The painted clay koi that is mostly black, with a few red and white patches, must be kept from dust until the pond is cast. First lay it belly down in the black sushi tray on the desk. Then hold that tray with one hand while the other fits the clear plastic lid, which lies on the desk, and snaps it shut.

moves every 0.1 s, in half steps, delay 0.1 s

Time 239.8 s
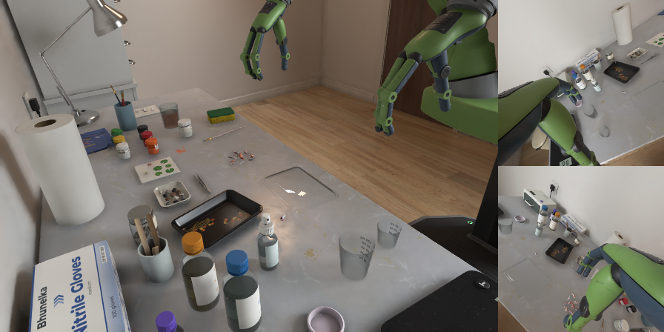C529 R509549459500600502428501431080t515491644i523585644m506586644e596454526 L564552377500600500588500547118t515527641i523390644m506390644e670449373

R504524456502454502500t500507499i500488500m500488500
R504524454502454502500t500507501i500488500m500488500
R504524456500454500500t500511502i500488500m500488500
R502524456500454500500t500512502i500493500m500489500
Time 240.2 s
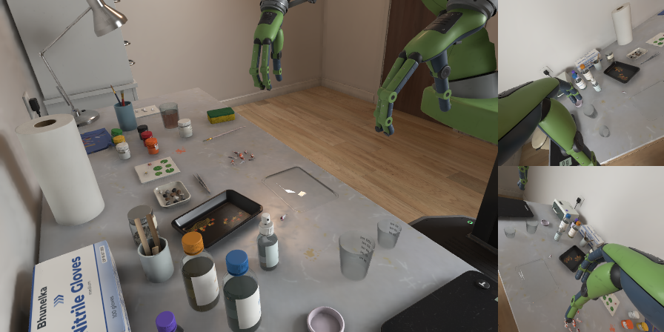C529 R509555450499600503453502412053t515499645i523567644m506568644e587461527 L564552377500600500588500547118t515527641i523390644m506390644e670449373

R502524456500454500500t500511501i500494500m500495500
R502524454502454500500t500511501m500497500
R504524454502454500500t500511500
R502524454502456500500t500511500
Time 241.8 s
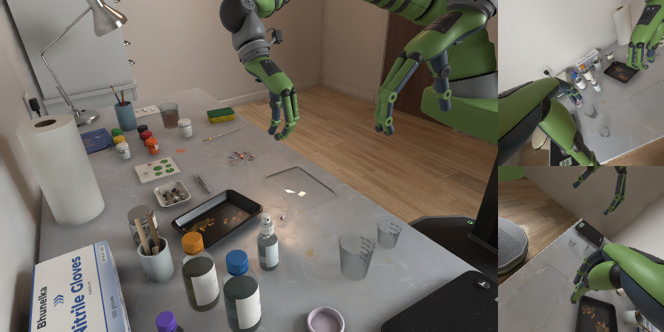C529 R509573419496600504557506418016t515526647i523557644m506557644e556498502 L564552377500600500588500547118t515527641i523390644m506390644e670449373

R502530452502454500500
R504544446502456500500
R504562438502458500500
R503582432502468500500
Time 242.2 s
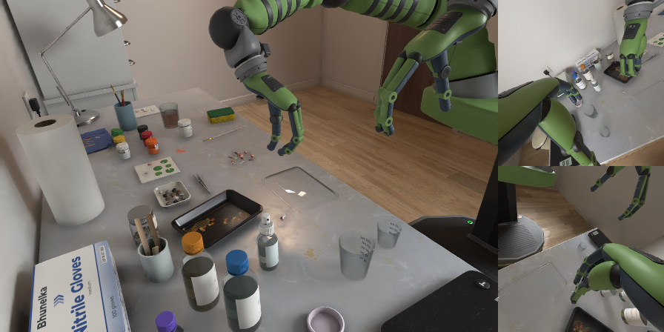C529 R509578410495600503578506437016t515526647i523557644m506557644e554509487 L564552377500600500588500547118t515527641i523390644m506390644e670449374

R503598434502480502500
R504592444
R504574460500498502500
R503542476
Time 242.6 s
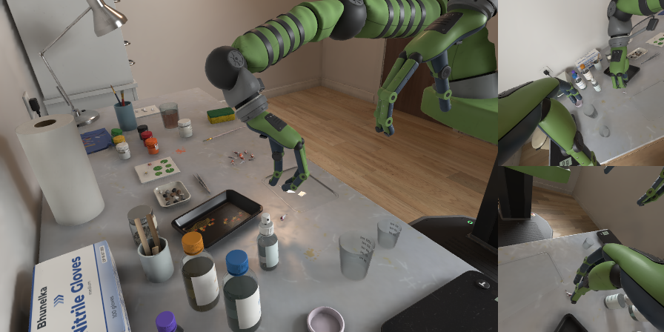C529 R509595398494600503588507453016t515526647i523557644m506557644e556526468 L564552377500600500588500547118t515527641i523390644m506390644e670449374

R504520490
R502504498
hold
hold
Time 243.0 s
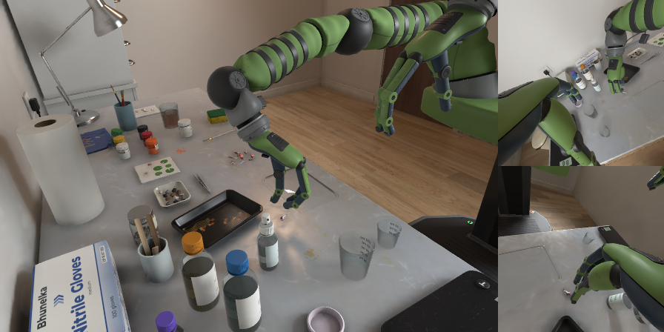C529 R510600394494600503588507453016t515526647i523557644m506557644e558532463 L564552377500600500588500547118t515527641i523390644m506390644e670449374

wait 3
R504496504
hold
hold
R502496502
hold
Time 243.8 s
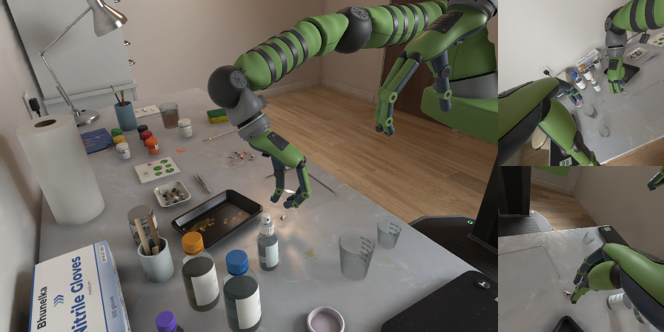C529 R510600394494600503588507453016t515526647i523557644m506557644e558531464 L564552377500600500588500547118t515527641i523390644m506390644e670449374

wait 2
R504504502
R504508504
R504512504
R502512504
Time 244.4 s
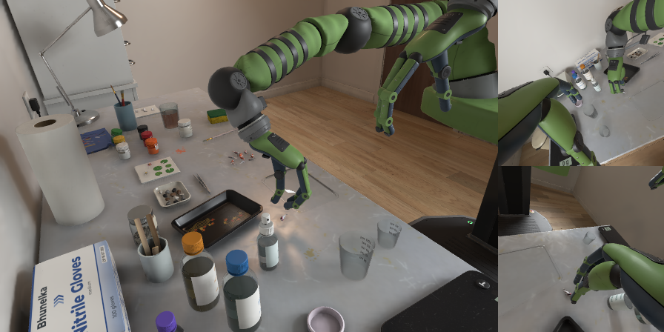C529 R510601395494600503588507453016t515526647i523557644m506557644e558531464 L564552377500600500588500547118t515527641i523390644m506390644e670449374

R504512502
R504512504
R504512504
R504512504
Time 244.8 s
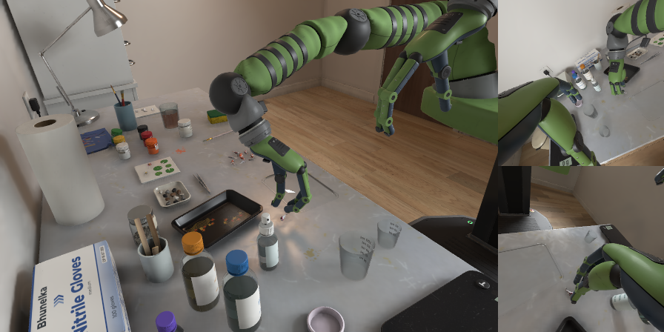C529 R510604395494600503588507453016t515526647i523557644m506557644e557532465 L564552377500600500588500547118t515527641i523390644m506390644e670449374

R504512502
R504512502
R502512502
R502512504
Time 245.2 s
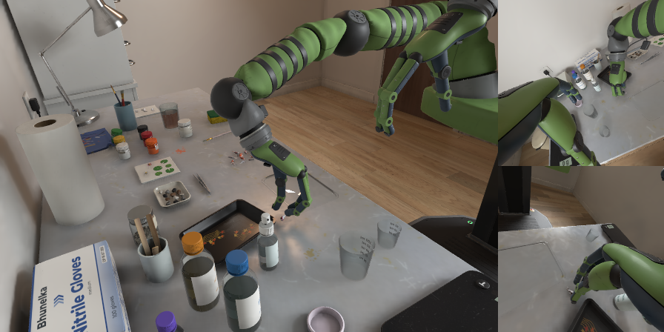C529 R510606395494600503588507453016t515526647i523557644m506557644e557533465 L564552377500600500588500547118t515527641i523390644m506390644e670449374

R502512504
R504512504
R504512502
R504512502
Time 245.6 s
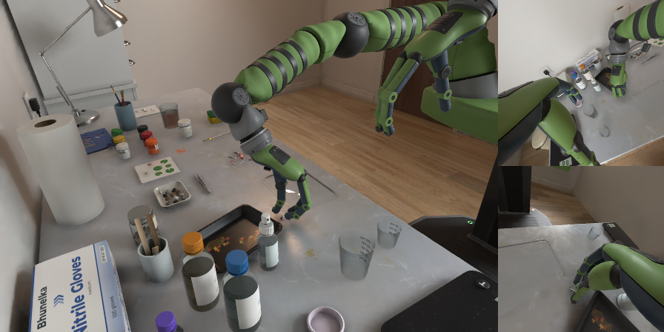C529 R510608395494600503588507453016t515526647i523557644m506557644e557534465 L564552377500600500588500547118t515527641i523390644m506390644e670449374

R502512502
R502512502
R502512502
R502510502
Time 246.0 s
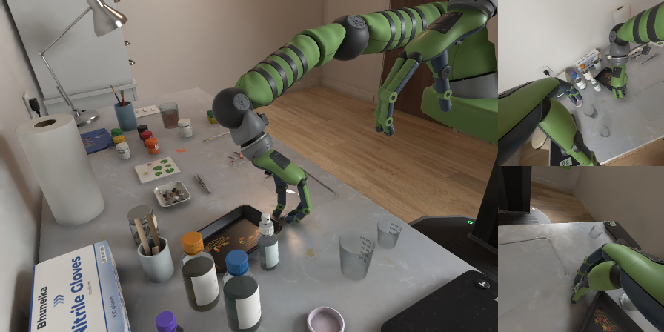C529 R510611395494600503588507453016t515526647i523557644m506557644e557535465 L564552377500600500588500547118t515527641i523390644m506390644e670449374

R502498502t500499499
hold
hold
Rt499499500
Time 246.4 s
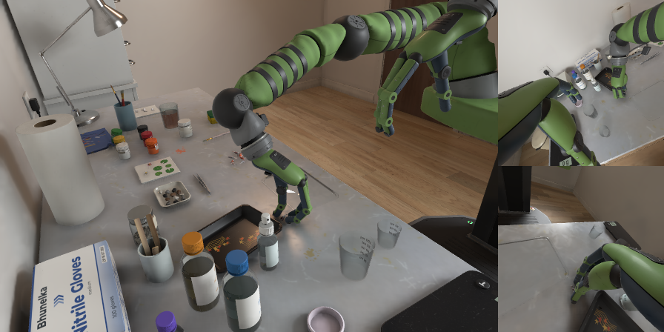C529 R510611395494600503588507453016t515526646i523557644m506557644e557536465 L564552377500600500588500547118t515527641i523390644m506390644e670449373

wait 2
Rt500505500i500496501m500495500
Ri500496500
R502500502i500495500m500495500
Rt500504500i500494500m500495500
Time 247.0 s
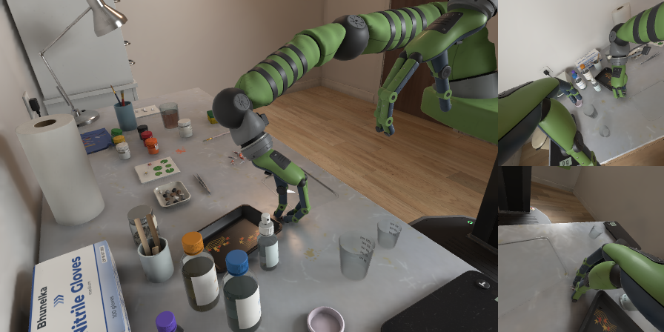C529 R510611395494600503588507453009t515529646i523553644m506552644e557535465 L564552377500600500588500547118t515527641i523390644m506390644e670449373

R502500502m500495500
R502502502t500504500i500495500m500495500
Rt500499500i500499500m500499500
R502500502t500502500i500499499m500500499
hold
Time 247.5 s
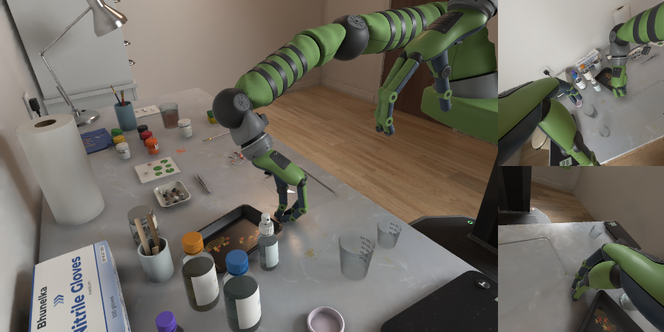C529 R510611395494600503588507453002t515530646i523547644m506547644e557536465 L564552377500600500588500547118t515527641i523390644m506390644e670449373

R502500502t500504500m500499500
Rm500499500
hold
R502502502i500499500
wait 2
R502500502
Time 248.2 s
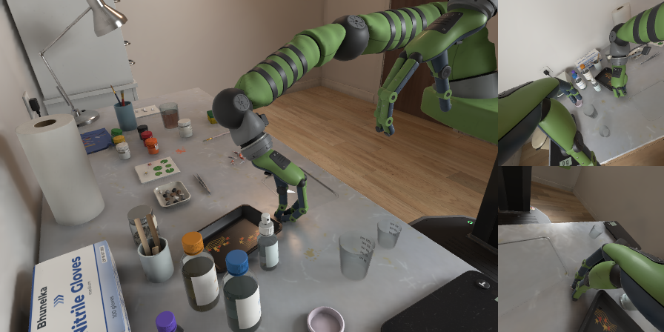C529 R510611395494600503588507453001t515531646i523546643m506548644e557536465 L564552377500600500588500547118t515527641i523390644m506390644e670449373

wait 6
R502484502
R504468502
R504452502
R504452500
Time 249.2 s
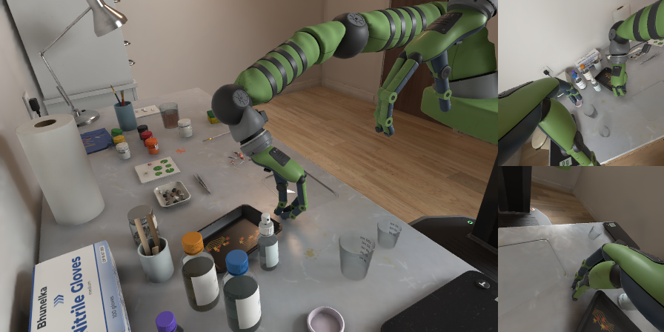C529 R510608396494600503588507453001t515531646i523546643m506548644e557534465 L564552377500600500588500547118t515527641i523390644m506390644e670449373

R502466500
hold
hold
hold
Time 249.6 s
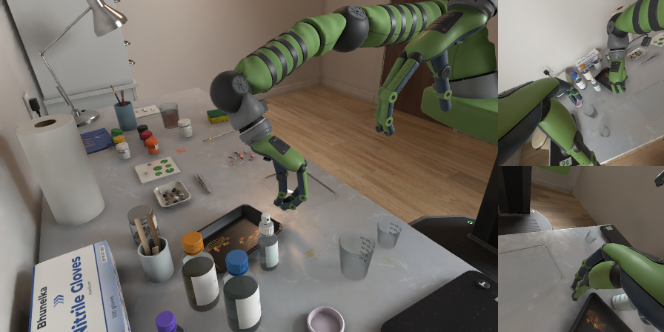C529 R510603395494600503588507453001t515531646i523546643m506548644e557531466 L564552377500600500588500547118t515527641i523390644m506390644e670449373

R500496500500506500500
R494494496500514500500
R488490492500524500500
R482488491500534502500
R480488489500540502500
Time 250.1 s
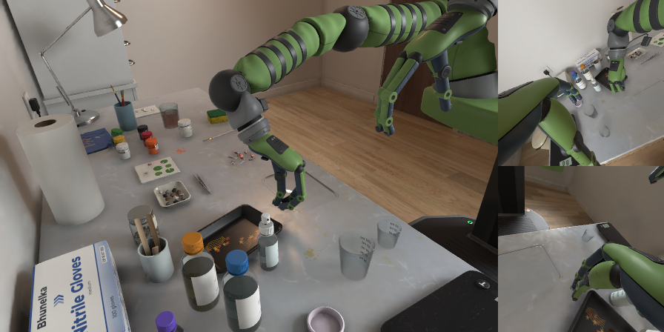C529 R509602395494600504584507447001t515531646i523546643m506548644e557531466 L564552377500600500588500547118t515527641i523390644m506390644e670449374

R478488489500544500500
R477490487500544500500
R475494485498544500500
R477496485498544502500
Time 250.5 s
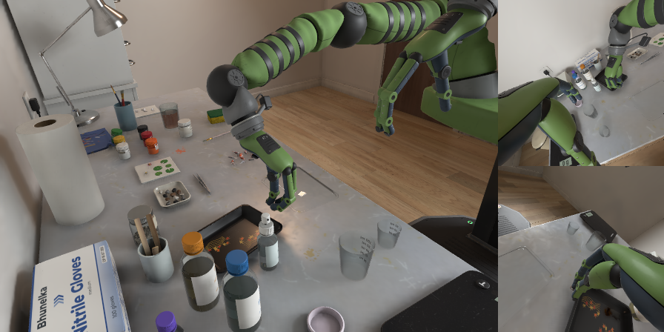C529 R505601392495600506568507427001t515531646i523546643m506548644e556528468 L564552377500600500588500547118t515527641i523390644m506390644e670449373

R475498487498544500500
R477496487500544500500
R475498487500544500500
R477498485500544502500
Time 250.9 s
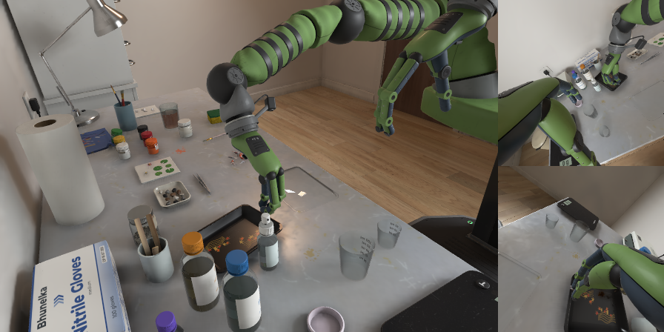C529 R501600390497600506546507412001t515531646i523546643m506548644e555526471 L564552377500600500588500547118t515527641i523390644m506390644e670449374

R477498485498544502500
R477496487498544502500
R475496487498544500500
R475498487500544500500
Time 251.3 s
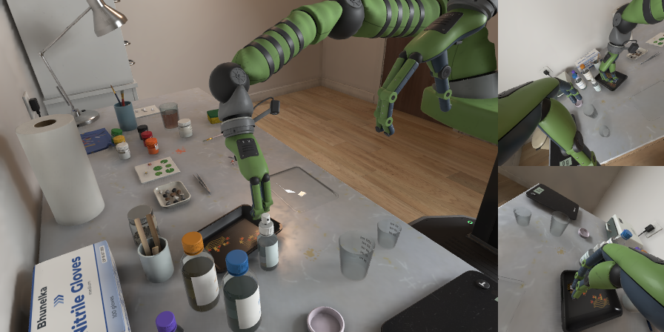C529 R497600388498600507524507403001t515531646i523546643m506548644e555523472 L564552377500600500588500547118t515527641i523390644m506390644e670449374

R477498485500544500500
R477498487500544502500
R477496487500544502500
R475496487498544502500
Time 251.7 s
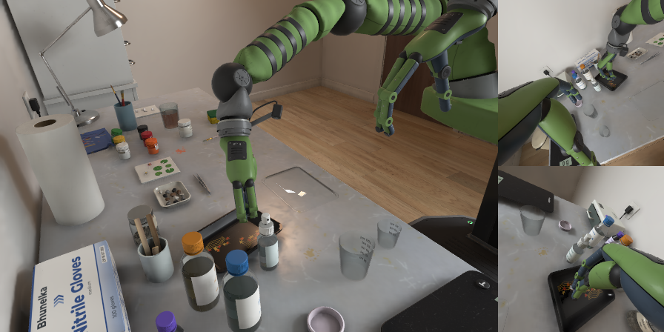C529 R492601385501600507494507400001t515531646i523546643m506548644e556521471 L564552377500600500588500547118t515527641i523390644m506390644e670449374

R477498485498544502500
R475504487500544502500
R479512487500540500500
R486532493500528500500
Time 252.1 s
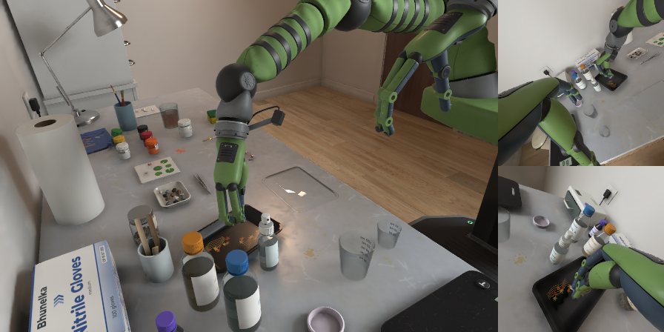C529 R487601382502600506467507406001t515531646i523546643m506548644e558519467 L564552377500600500588500547118t515527641i523390644m506390644e670449374

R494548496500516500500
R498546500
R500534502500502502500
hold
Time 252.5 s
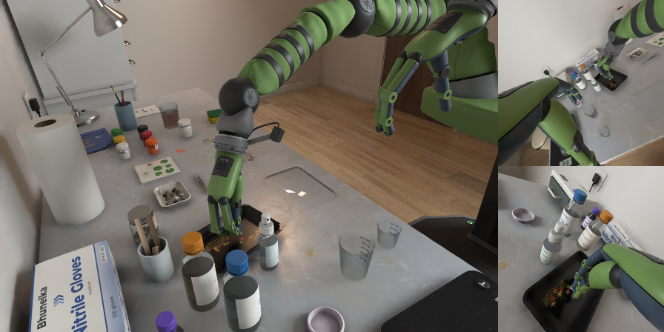C529 R485608381504600507455507411001t515531646i523546643m506548644e559523464 L564552377500600500588500547118t515527641i523390644m506390644e670449374

hold
hold
R502498500t500502500
Rt500501500m500499500
Rt500499500i500501500m500501500
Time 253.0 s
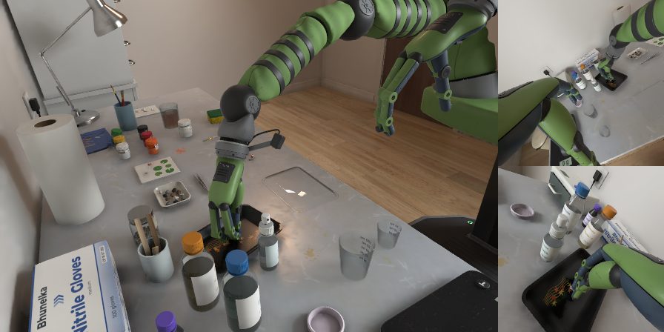C529 R485610381503600506455507411001t515531646i523546643m506548644e559524464 L564552377500600500588500547118t515527641i523390644m506390644e670449373

Rt500498500i500502500m500502500
Rt500497500i500503500m500502500
Rt500495500i500507500m500506500
Rt500494500i500509500m500508499
